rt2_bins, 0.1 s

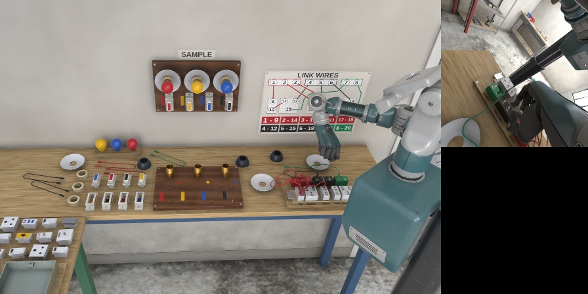R 423 -283 962, -4 12 -99, -98 21 6, 4, tips 18 33 106, 18 61 108, 6 43 74, -10 41 66, -21 39 60. Base. Camera -182 772 1916, 59 -51 -63, -63 -78 3

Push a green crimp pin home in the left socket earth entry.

0 132 129 129 130 128 150 243 128 128 128 128 128 128 128 128 128 128 128 128 128 128 128 128 128 128
